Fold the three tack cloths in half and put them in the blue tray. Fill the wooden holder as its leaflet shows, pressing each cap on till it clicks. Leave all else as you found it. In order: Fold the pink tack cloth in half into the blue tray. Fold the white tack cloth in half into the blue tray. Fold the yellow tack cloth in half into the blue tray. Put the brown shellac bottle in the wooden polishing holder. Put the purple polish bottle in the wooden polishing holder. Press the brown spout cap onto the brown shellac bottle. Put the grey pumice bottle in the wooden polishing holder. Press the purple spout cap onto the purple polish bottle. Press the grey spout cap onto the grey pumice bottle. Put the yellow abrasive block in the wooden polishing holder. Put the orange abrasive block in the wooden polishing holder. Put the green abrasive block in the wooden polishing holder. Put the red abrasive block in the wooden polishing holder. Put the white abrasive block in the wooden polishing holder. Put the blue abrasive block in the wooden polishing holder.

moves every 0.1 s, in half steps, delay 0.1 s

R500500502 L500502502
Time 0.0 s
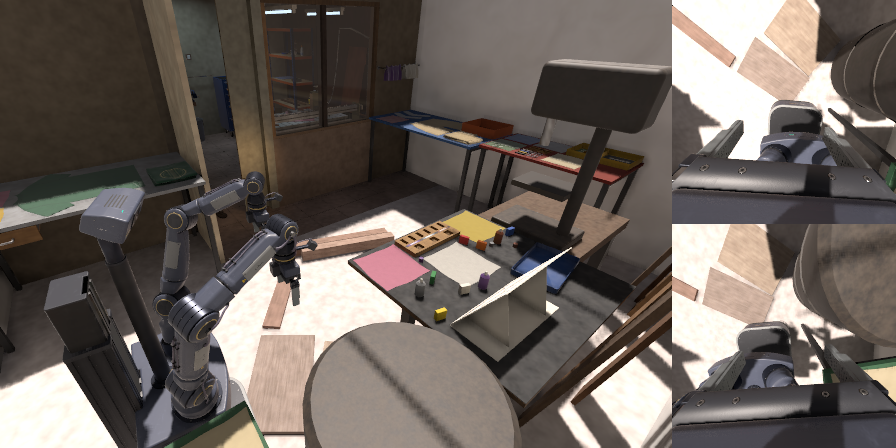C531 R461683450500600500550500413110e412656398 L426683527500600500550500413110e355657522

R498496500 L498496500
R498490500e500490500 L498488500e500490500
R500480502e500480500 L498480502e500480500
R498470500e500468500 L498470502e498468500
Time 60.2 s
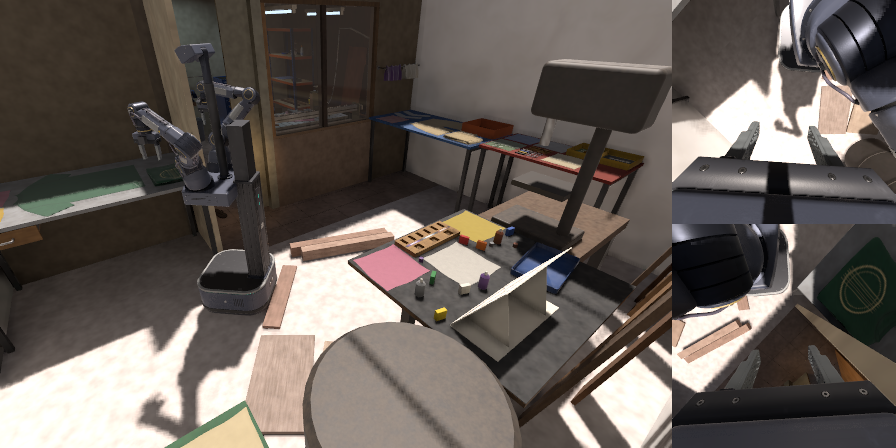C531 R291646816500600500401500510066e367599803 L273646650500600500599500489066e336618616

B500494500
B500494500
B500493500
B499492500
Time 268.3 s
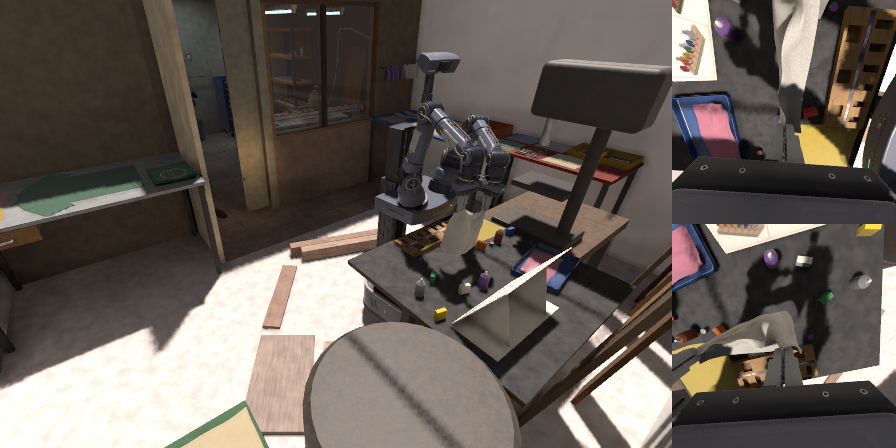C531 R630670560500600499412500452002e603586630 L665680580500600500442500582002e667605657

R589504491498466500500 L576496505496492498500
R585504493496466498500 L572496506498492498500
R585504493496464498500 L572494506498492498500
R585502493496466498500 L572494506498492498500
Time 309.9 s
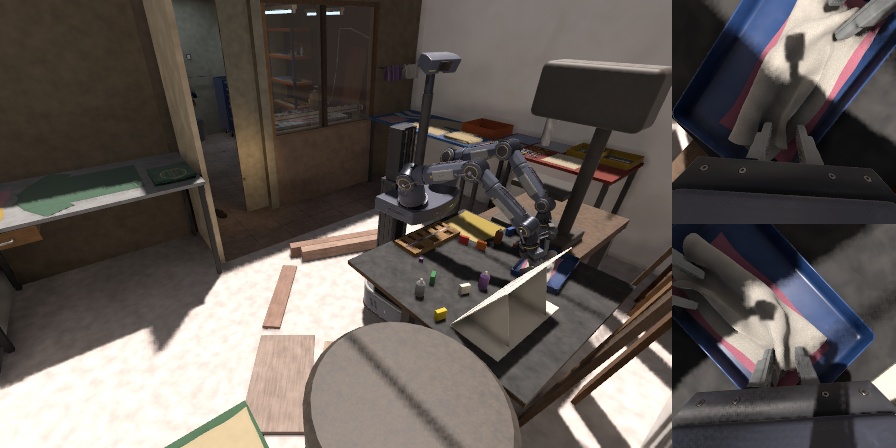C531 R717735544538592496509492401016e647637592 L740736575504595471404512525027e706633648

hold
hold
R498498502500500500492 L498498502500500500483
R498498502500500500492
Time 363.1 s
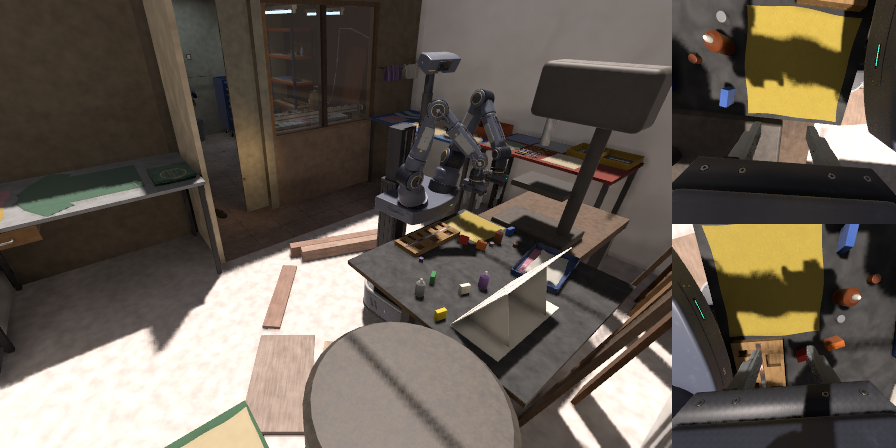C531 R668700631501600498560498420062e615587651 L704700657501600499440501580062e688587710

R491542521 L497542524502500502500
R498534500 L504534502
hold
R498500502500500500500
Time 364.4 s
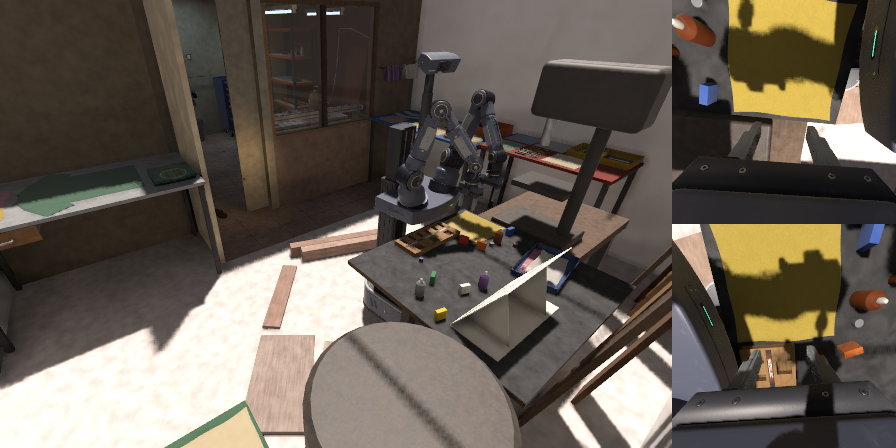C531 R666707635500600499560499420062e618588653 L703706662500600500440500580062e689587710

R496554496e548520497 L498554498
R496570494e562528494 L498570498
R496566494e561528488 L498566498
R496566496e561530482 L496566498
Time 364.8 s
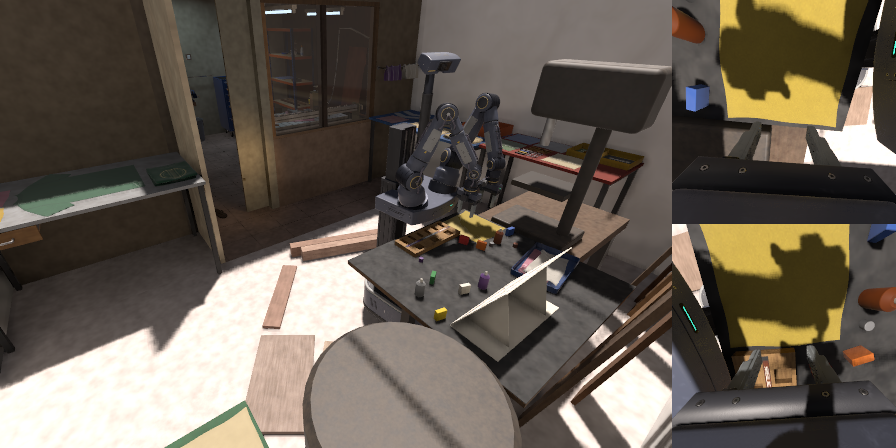C531 R666719634500600499560499420062e630593651 L703719661500600500440500580062e693590695

R496566498e559534478 L496566496
R496564496e558538476 L498564496
R496562496e556540473 L498562498
R498548498e542532477 L498546498
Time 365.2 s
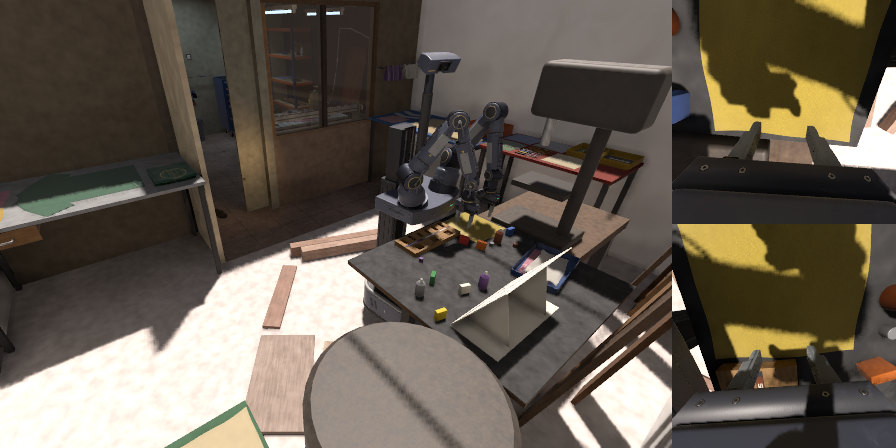C531 R666733633500600499560499420062e642601647 L703733661500600500440500580062e698598679

R498534500e529524484 L498534500
R498524502e523518487 L498524500
R498520502e519516489 L498522502
R498514500e512512493
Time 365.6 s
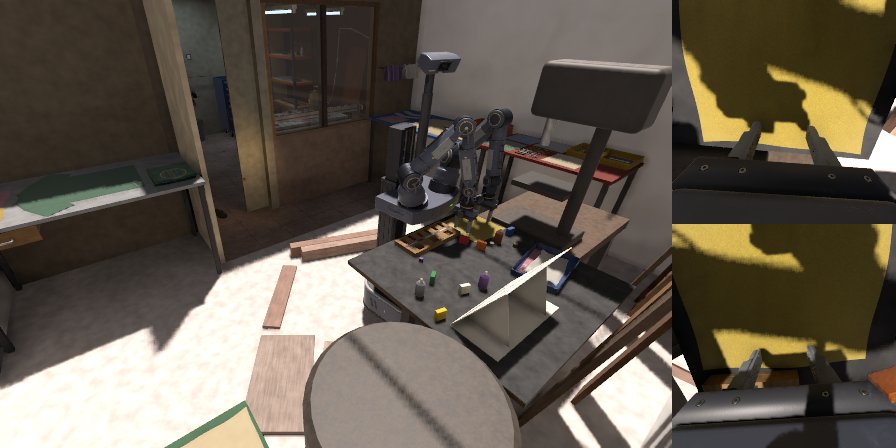C531 R666739633500600499560499420062e647605644 L703739660500600500440500580062e699602673

Re504506496 L498504502
hold
hold
R498502500 L500502500
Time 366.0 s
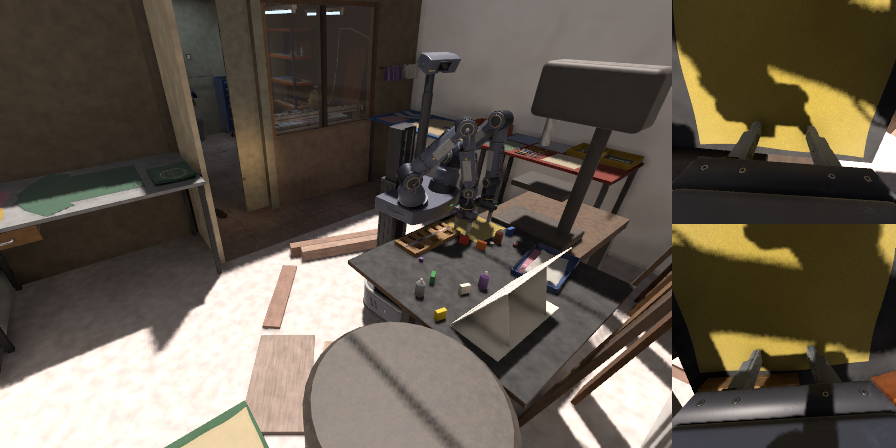C531 R666740633500600499560499420062e648606644 L703740661500600500440500580062e700604671

R498506500 L500506500
R500508502 L498508500
R500506502 L498506500
L498504500
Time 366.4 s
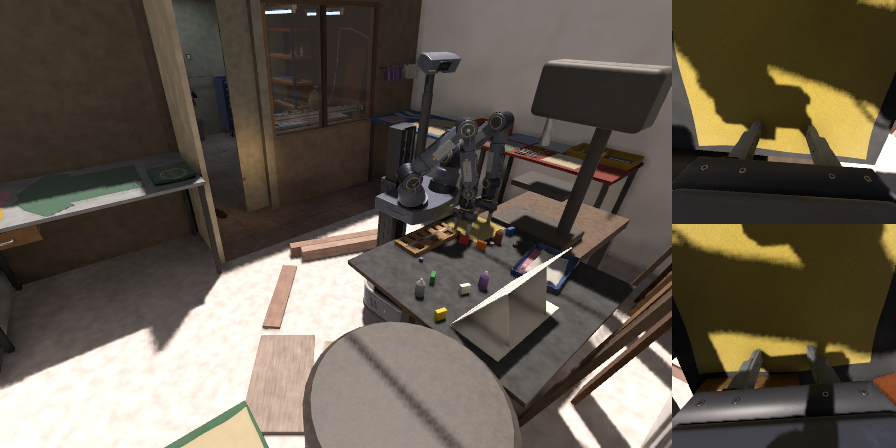C531 R666741633500600499560500420061e649607643 L703741660500600500440500580062e700605670

hold
hold
R500506500500500498490 L498504500500500500490
hold
hold
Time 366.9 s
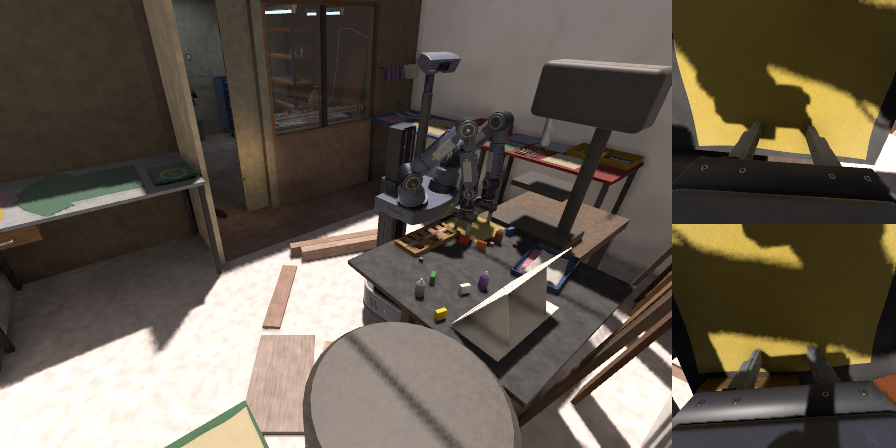C531 R666741633500600500560500420061e649607643 L703741660500600500440500580062e700605670

hold
R498506500
L498504502
R498506500498502500490 L498504502500500500490
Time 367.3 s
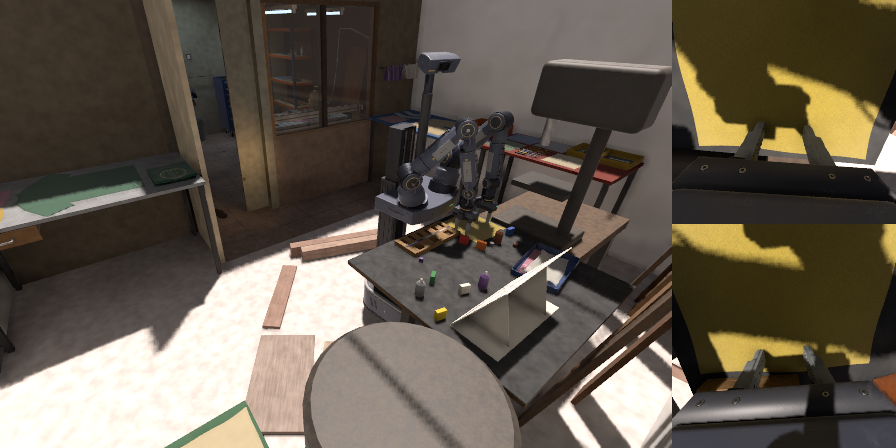C531 R666741633500600500560500420052e649607642 L703741660500600500440500580052e700605670

R498506500498502500490
R500506500500500500497 L498504502500500500497
hold
R500506500500500498490 L500504500500500500490
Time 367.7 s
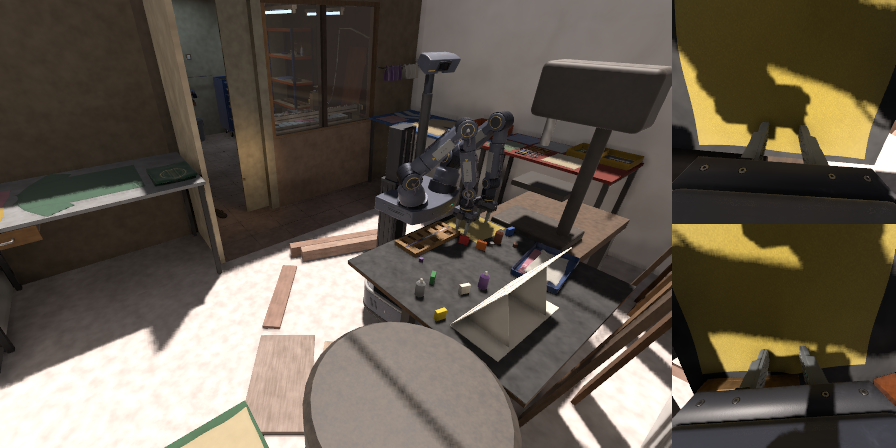C531 R666741633499600500559500420041e649607643 L703741661500600500440500580040e700605669

hold
hold
R500506500500500500497
hold
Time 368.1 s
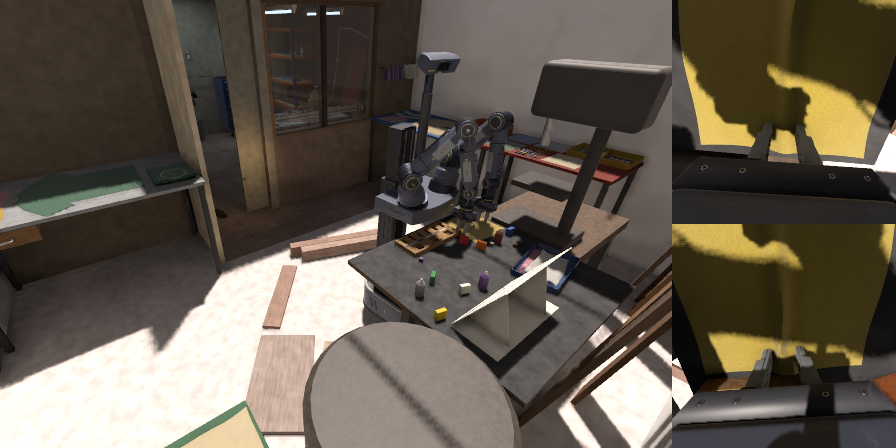C531 R666741633500600500559500420031e649607642 L703741660500600500440500580031e700605670

hold
hold
R498506500500500500490 L498504502500500500490
hold
hold
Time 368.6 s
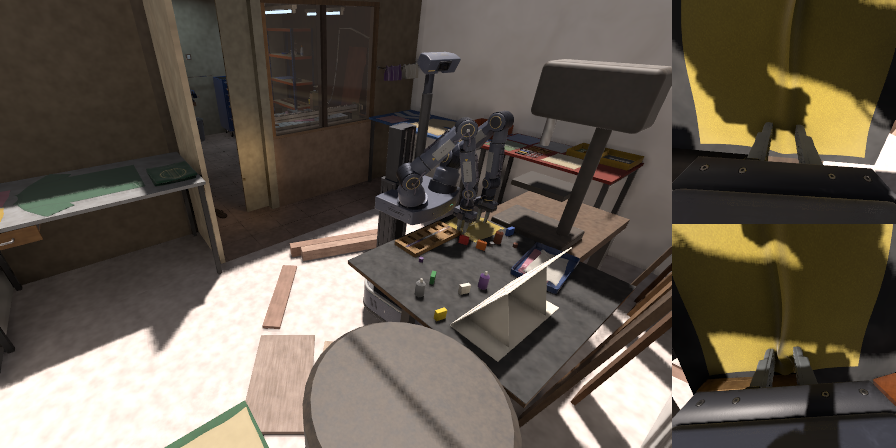C531 R666741633500600500559500420021e649607643 L703741660500600500440500580031e700605669

hold
hold
hold
L500504500500500500497
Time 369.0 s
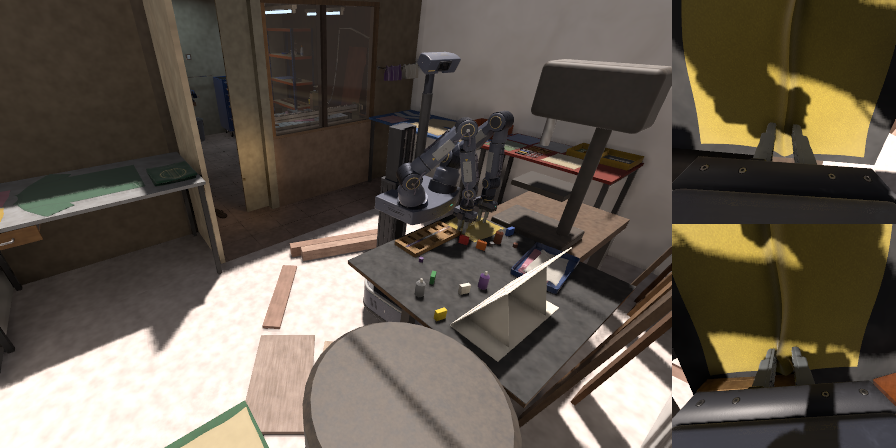C531 R666741633500600500559500420021e649607643 L703741660500600500440500580022e700605669

hold
hold
R498506500500500500490 L498504502500500500491
hold
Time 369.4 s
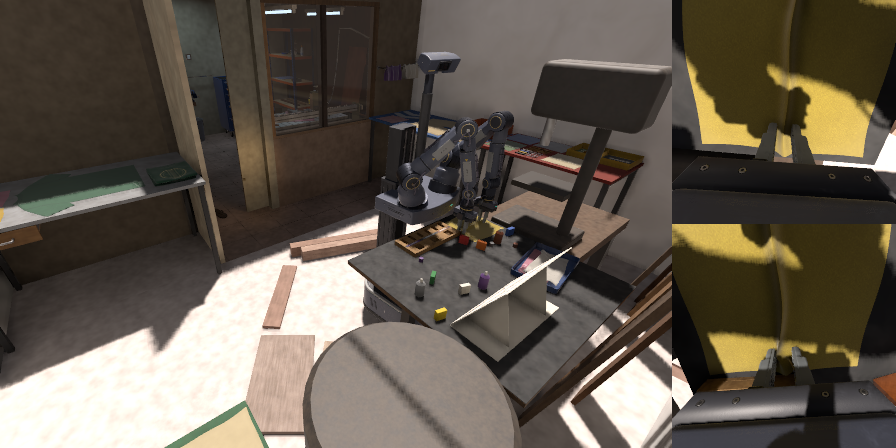C531 R666741633500600500559500420021e649607643 L703741660500600500440500580015e700605670

hold
hold
hold
R498506502500500500497
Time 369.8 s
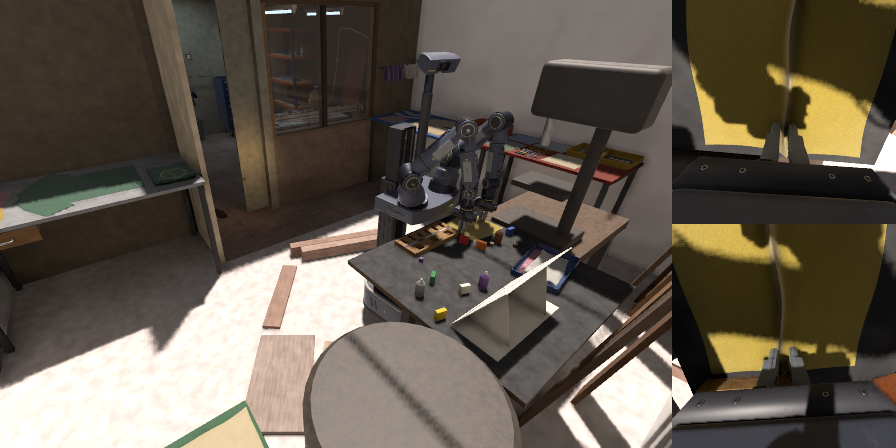C531 R666741633500600500559500420012e649607643 L703741660500600500440500580011e700605669

R498506502500500500494 L498504500500500500495
R498506502500500500495 L498504500500500500495
L498504500500500500495
hold
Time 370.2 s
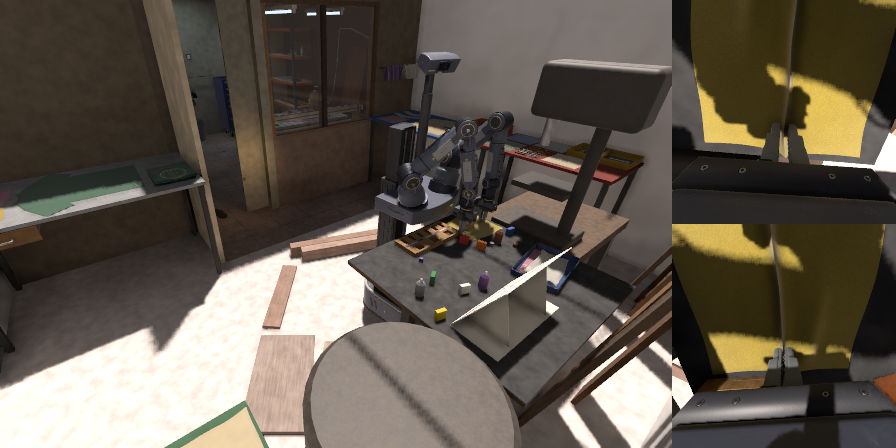C531 R666741633499600500560500420002e649607643 L703741660500600500440500580010e700605669

hold
L500504502
hold
hold
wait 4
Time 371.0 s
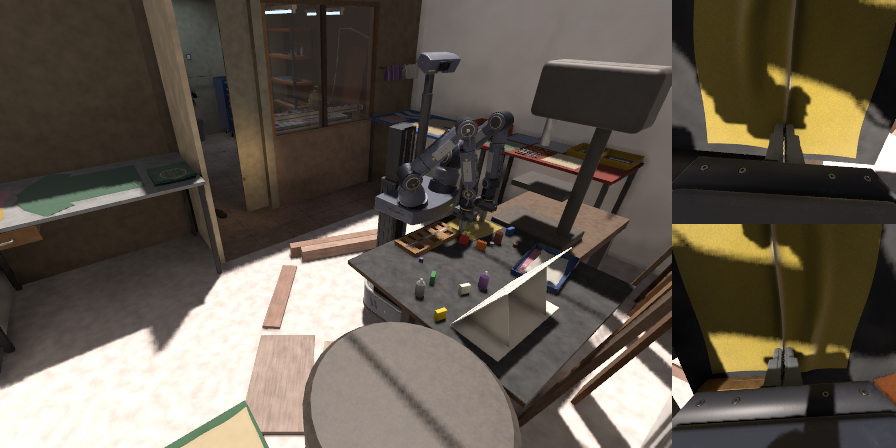C531 R666741633500600500560500420002e649607643 L703741660500600500440500580002e700605670

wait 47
R498498500 L498496500
R498490498 L498488500
R498480498 L498478500
R498470500 L498470500
R498464500 L498464500
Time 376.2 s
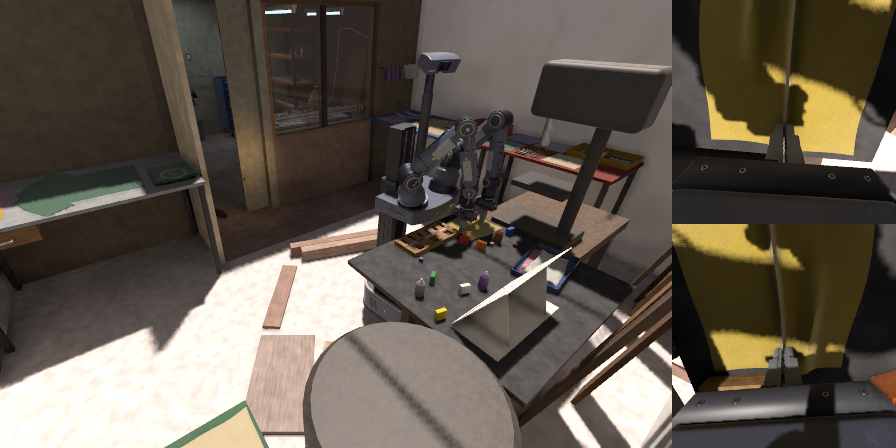C531 R666738633500600500560500420002e646604644 L703738660500600500440500580002e699602673

R498462498 L500462498
R498460500 L500460498
R498458498 L498456498
R498456498e465476522 L498454498
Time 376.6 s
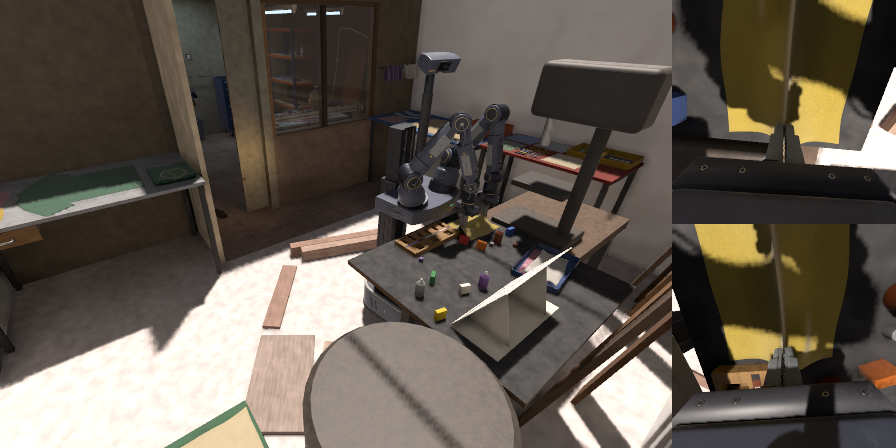C531 R666731632500600500559500420002e640600646 L703731660500600500440500580002e697597680

R496454498e461476522 L498452498
R498450500e457474517 L500450498
R498448498 L498448498
R498446498 L498446498
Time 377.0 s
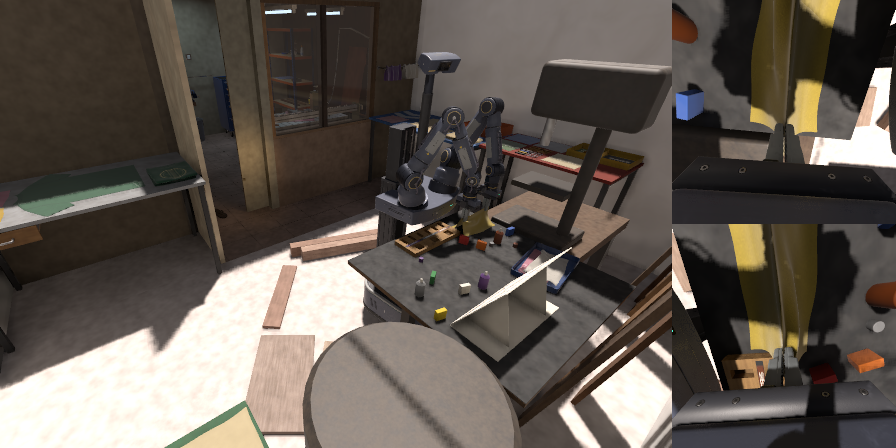C531 R666722632500600500560500420002e632594649 L703721660500600500440500580002e693592691

R498446498 L498446498
R498444498 L498444498
R498442496 L498442498
R498440496 L498438498
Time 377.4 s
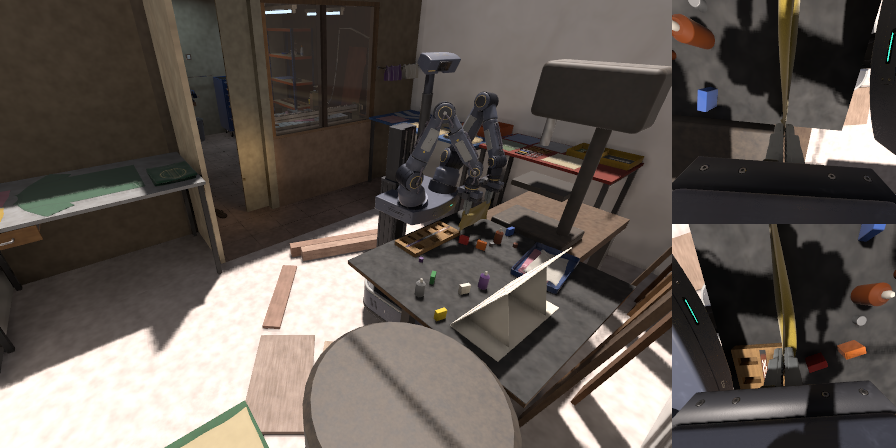C531 R666710631500600500559500420002e622590651 L703710659500600500440500580002e690588703

R498438498 L498438496
R498436498e452486505 L498436496
R496436498 L498436498
R498434498 L498432498
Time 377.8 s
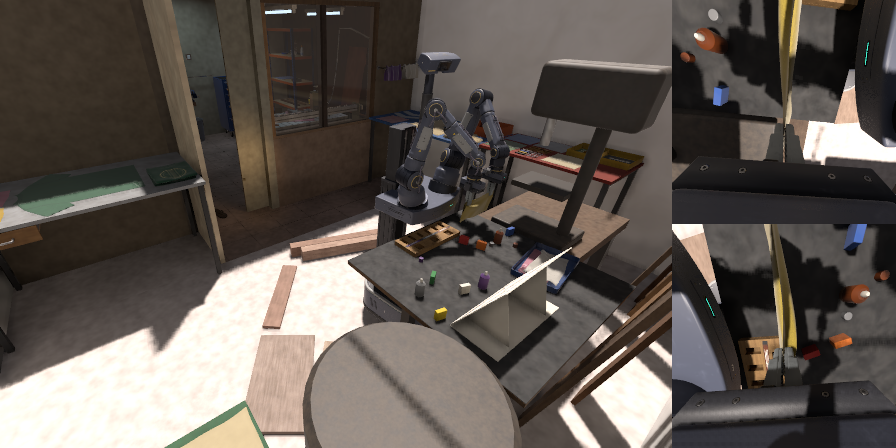C531 R666697631500600500559500420002e611586650 L703697658500600500440500580002e688587715

R498440498 L498440498
R498460498 L498460498
R498484500 L498484500500500500500
hold
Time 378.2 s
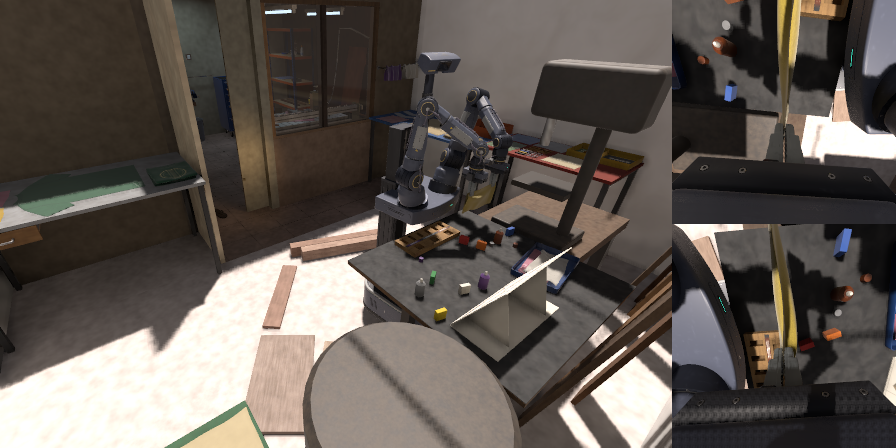C531 R666685630500600500559500420002e603584649 L703685658500600500440500580002e687587723

R498500500
hold
hold
L498500502
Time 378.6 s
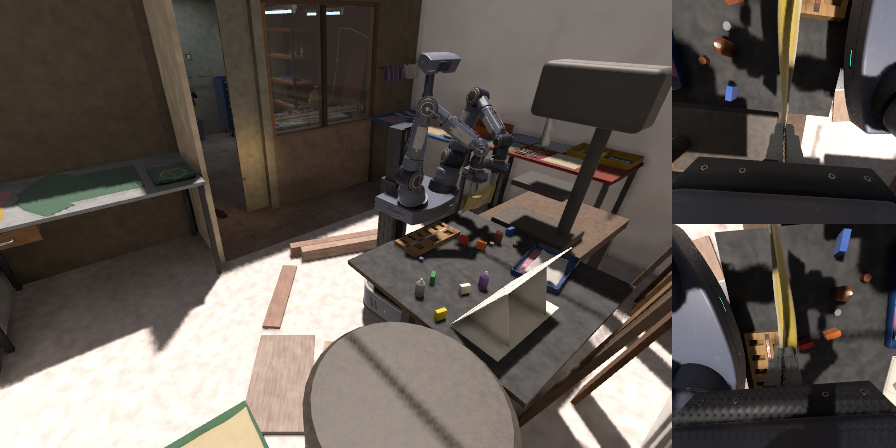C531 R666685630500600500559500420002e603584649 L703685657500600500440500580002e687587723

R496500502
L498500502
hold
hold
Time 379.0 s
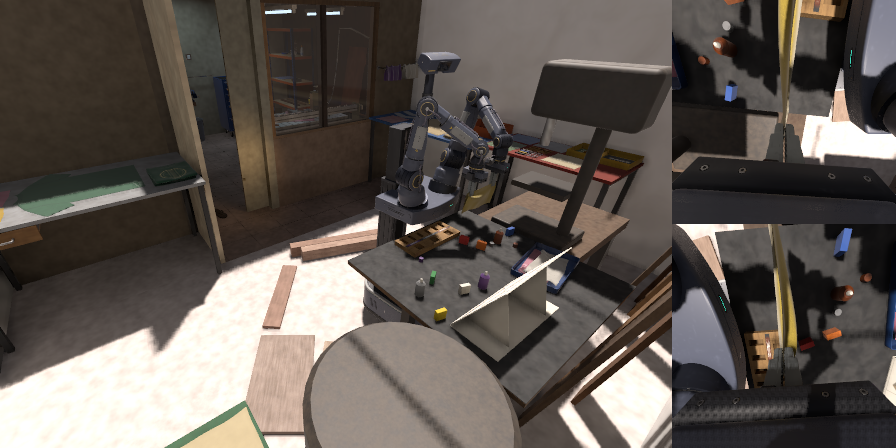C531 R665685630500600500559500420002e602584649 L703685658500600500441500580002e687587724

hold
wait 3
R500500494498500498500 L500500494
R516500461496498498500 L514500463496498498500
R533502424494496496500e545508489 L531502428494496496500
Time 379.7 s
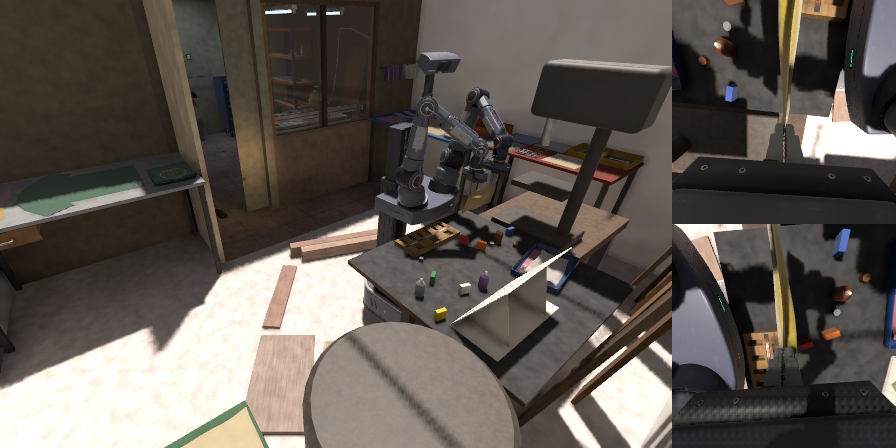C531 R667685627501600499560499420002e604585648 L704685655501600499440501580002e688587720

R544504403494496496500e555510481 L540504408494496494500e498498410
R546504397492496494500e558514474 L540504402494496494500
R544502399492496494500e554516467 L540502404492496494500
R542502400492496494500e552518463 L540502404492496494500
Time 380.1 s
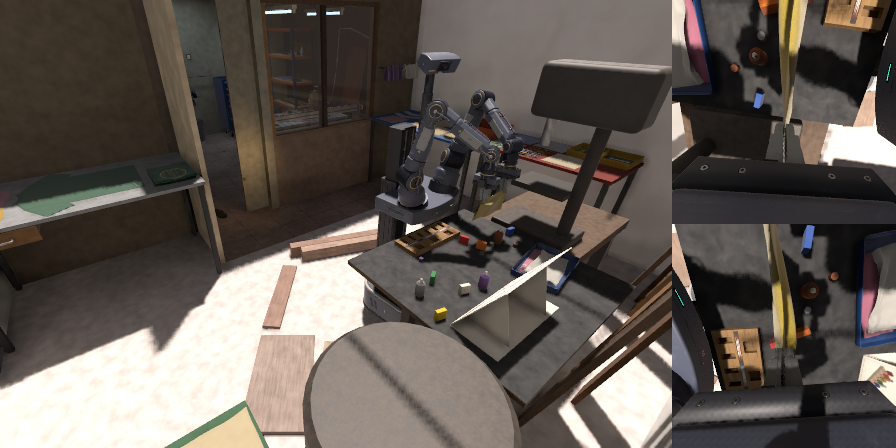C531 R675686609504600495562494422002e613586645 L712686637504600496438506578002e687587706

R542502402492496494500e552520461 L538502406492496494500
R542502402492496494500e551524459 L538502408492496494500
R544502401492496494500e549528455 L540502406492496494500
R544502401492496494500e547532451 L540502406492496494500
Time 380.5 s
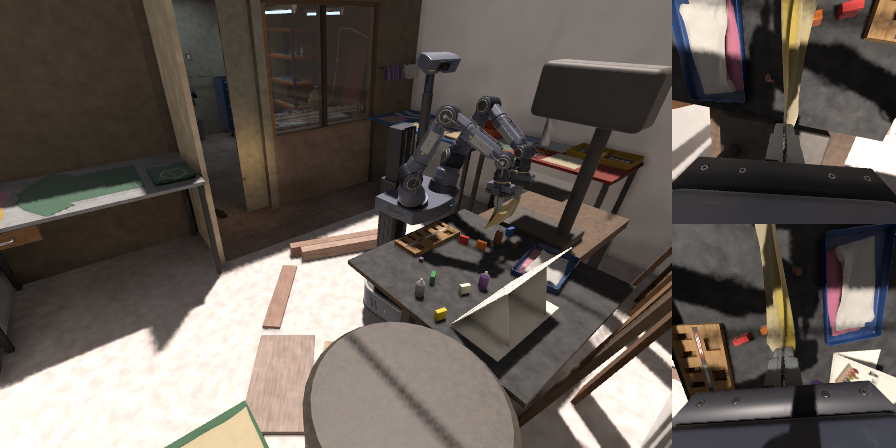C531 R686687585508599490564487424002e627592634 L722687615509599491436513576002e690592685

R544502403492496494500e545534449 L540502408492496494500
R544502401492496494500e543538447 L540502406490496493500
R544502401492496494500e542542444 L540502404490496493500
R544502405491496491500e539546446 L540504408490496493500
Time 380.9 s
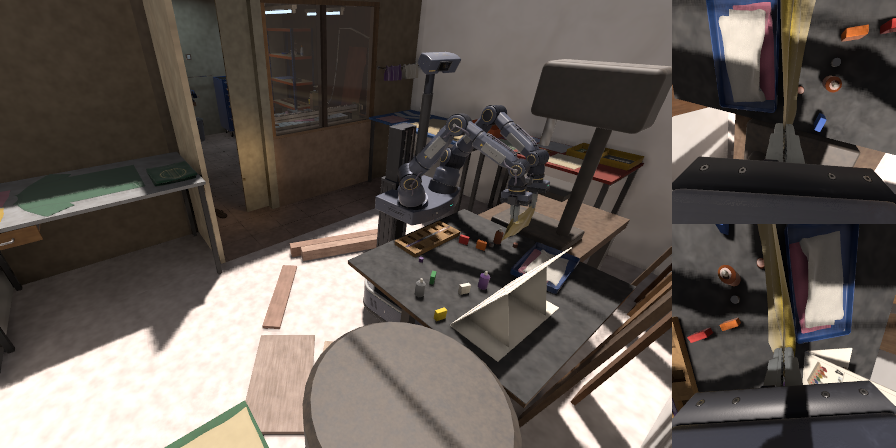C531 R696688564513598486566481427002e636600623 L730688595513598485435520573002e692601670

R549508415485496487500 L547510419487496489500
R554516429481498483500 L554516431481498483500
R560520438477500479500 L560520438477500479500
R560522438477500479500 L560522438477500479500
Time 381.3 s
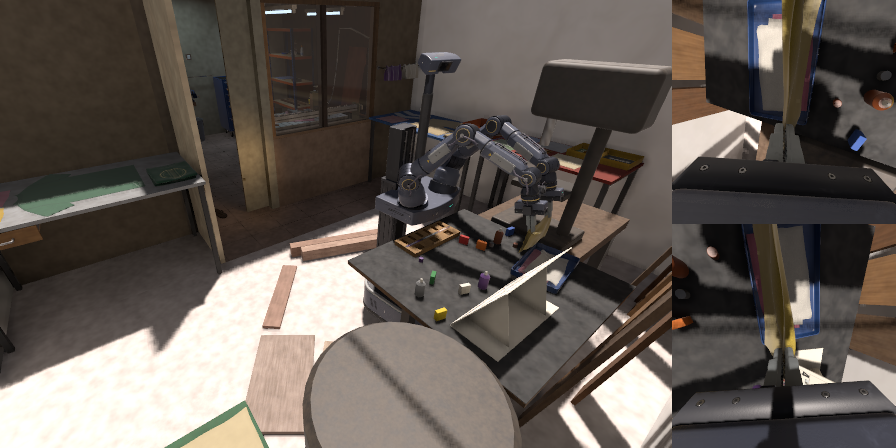C531 R707691548523594474564465431002e642608616 L741691579523594475436534569002e695609660

R558524439477500481500 L560524440477500481500
R558526439479500481500 L558526439479500481500
R558526441479502481500 L556526441479500481500
R554524443481500483500 L554524443481500483500
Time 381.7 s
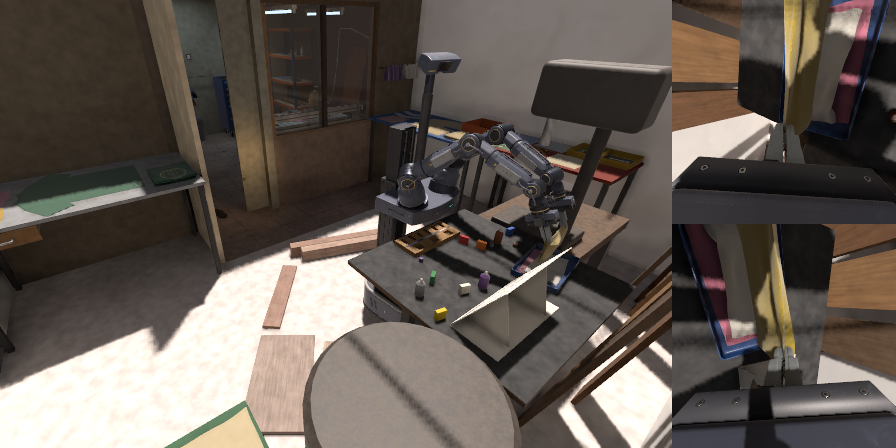C531 R719697534535585461558448438002e648618610 L754697566535585462442552563002e697619653

R547514451485500487500 L549514451485500487500
R541506456491500489500e525552478 L543506457491500489500
R539502460493500492500 L539502460493500492500
R539502460493500492500 L539502460492500494500
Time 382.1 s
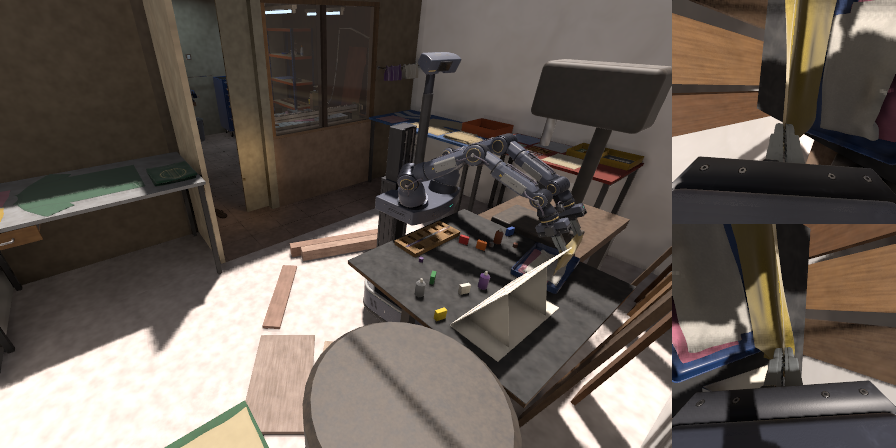C531 R728699525541580455554439442002e652625606 L762699557541580456446561559002e700627649

R539502458492500494500 L539502458492500494500
R534504464492500494500 L534504462492500494500
R521516477 L521518477
R506530494 L506530494
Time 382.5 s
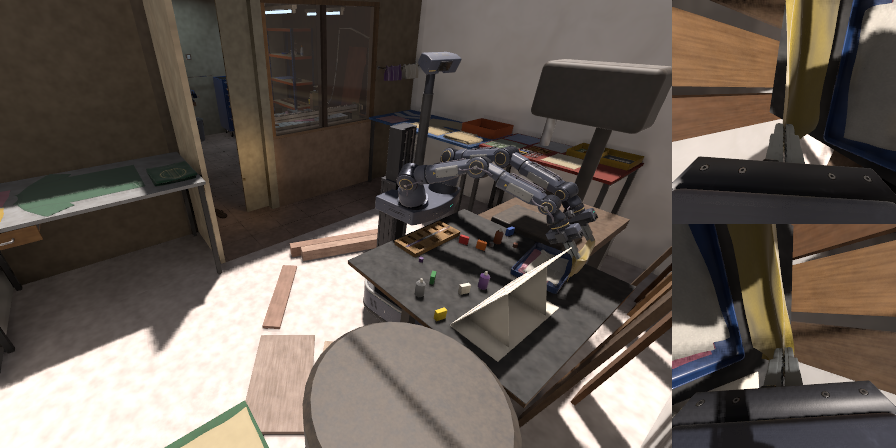C531 R736701517544575452551434445002e655637601 L770701548544576452449565555002e705640644

R498536502 L498536502
R498538502 L498538502
R500538500 L500538502
R500536500 L500536502
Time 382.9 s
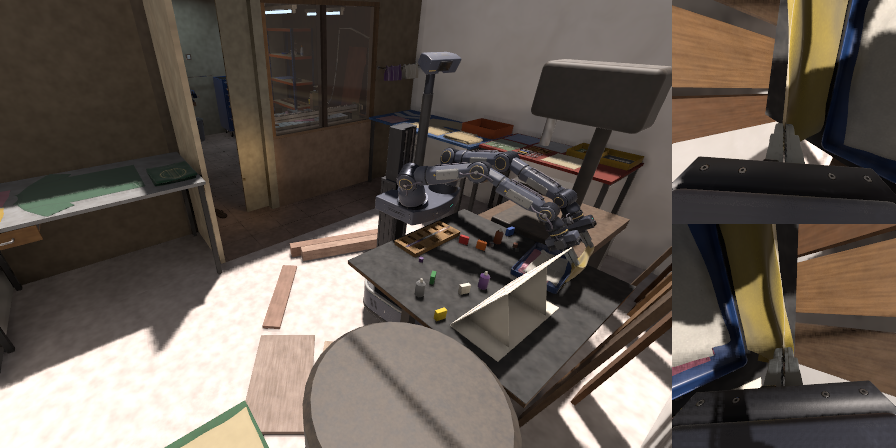C531 R736710516545575451551434445002e657644599 L771710547545575452449566555002e706647642

R498520502 L500520504
hold
L498498504
R498498502
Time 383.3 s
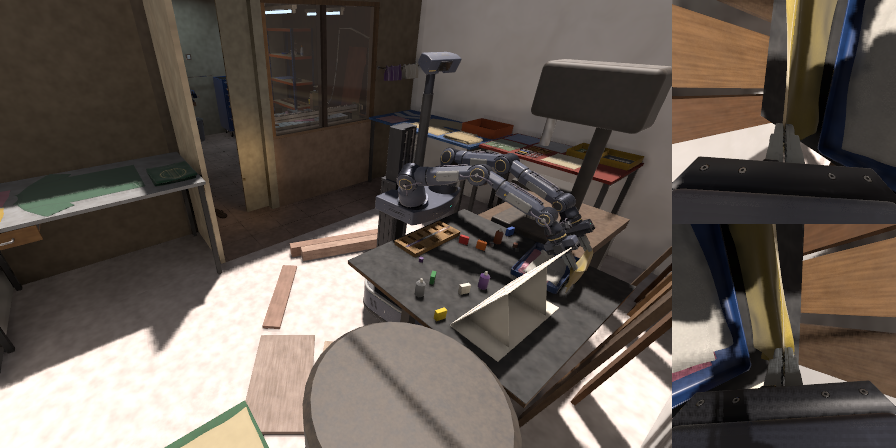C531 R736713516545575451551434445002e657645599 L771713548545575452449566555002e706649642

hold
hold
hold
hold
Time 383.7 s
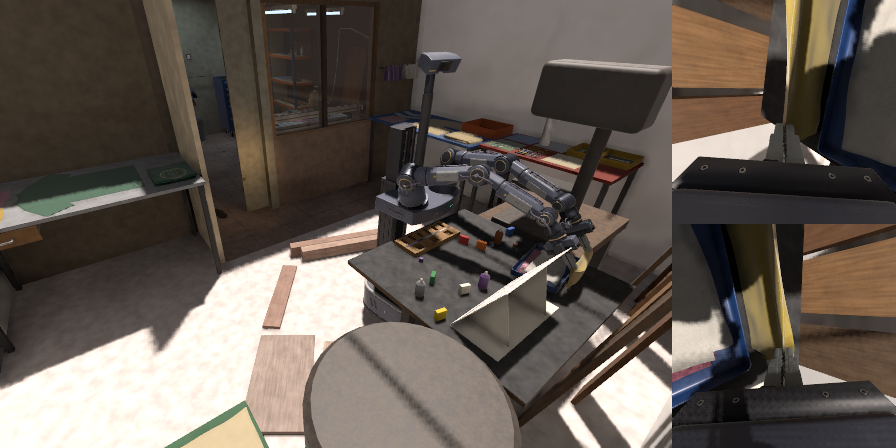C531 R736713516545575451551434445002e657646599 L771713547545575452449566555002e706649642

hold
hold
hold
hold
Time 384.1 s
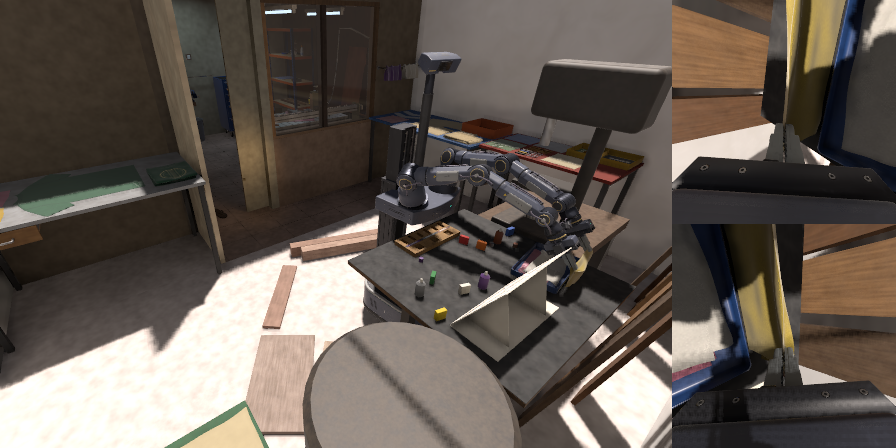C531 R736713516545575451551434445002e657645599 L771713547545575452449566555002e706649642

hold
hold
hold
hold
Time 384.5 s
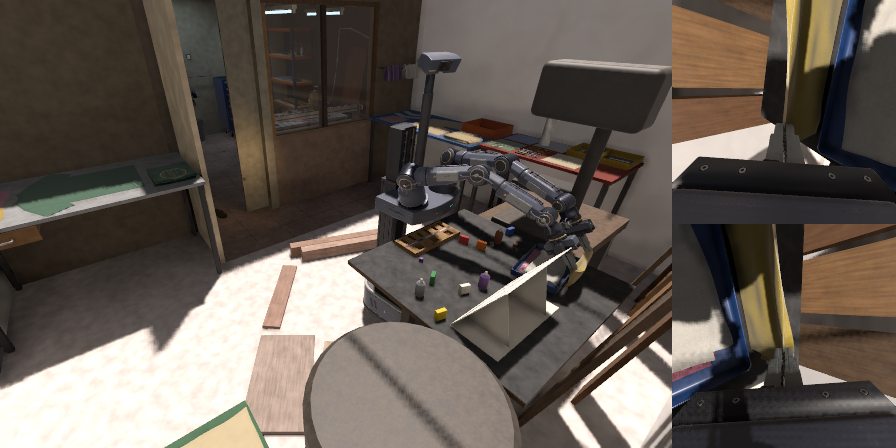C531 R736713516545575451551434445002e657645599 L771713547545575452449566555002e706649642

hold
hold
hold
hold
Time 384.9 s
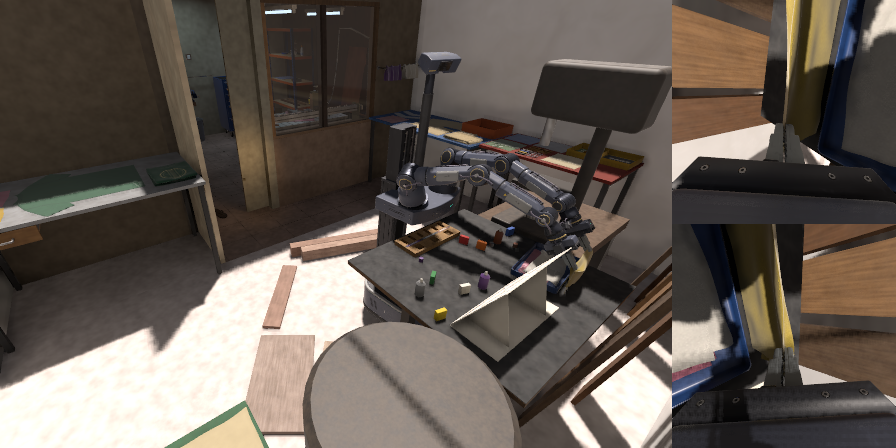C531 R736713516545575451551434445002e657645599 L771713547545575452449566555002e706649642

hold
hold
R489510511502500500500 L489510511
R481520521502500502500 L481522521502500502500
R474526528504500504500 L474526528504500504500
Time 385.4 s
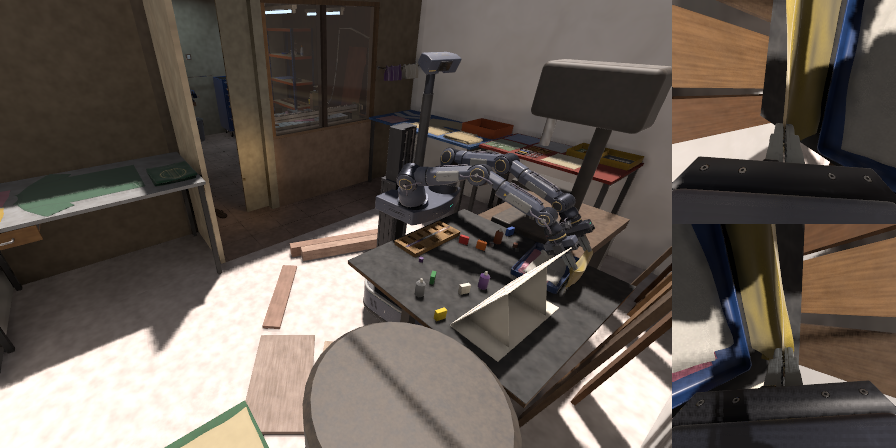C531 R735715517544576452551435444002e657643599 L770715549544576452449565555002e705646642

R470528534504500504500 L470526534504500504500
R463532540506500504500 L463530542506500504500
R459530544506500506500 L459530544506500504500
R459532546506500506500 L459532546506500504500
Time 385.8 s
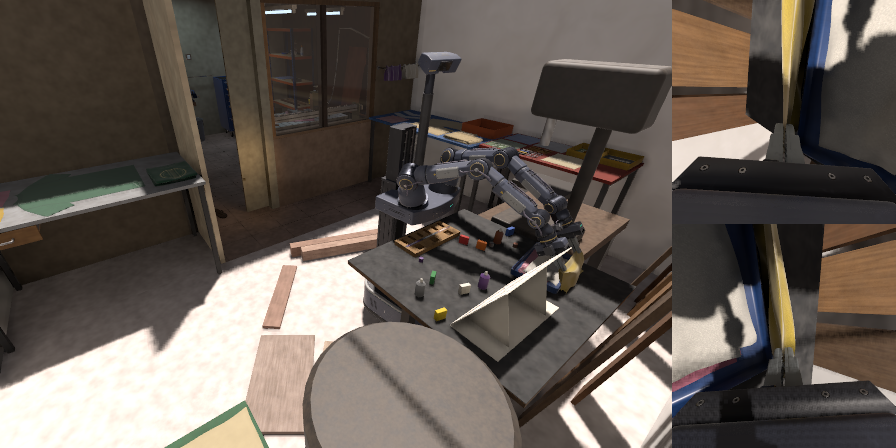C531 R730720523542578454553437443002e656639601 L764720555542578454447562557002e703640643

R459532546506500506500 L459532546508500506500
R459532546506500506500 L457530545508500506500
R459530546506500506500 L459528546506500506500
R459526544506500504500 L459526544506500504500
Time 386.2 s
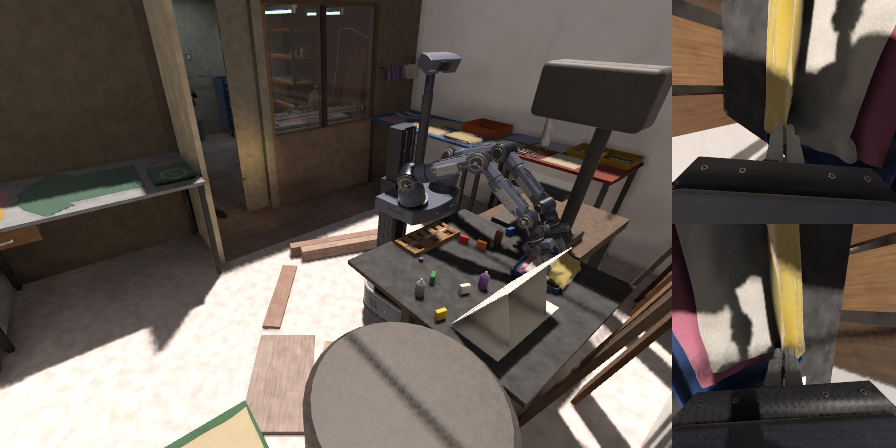C531 R721727533539582457556442440002e655633604 L756727564539582458444557560002e699634644

R461522542508500504500 L463524542508500504500
R464520538508500506500 L464520538508500506500e486490499
R468518536506500506500 L468520538506500506500
R474512528504500504500 L474512528504500504500
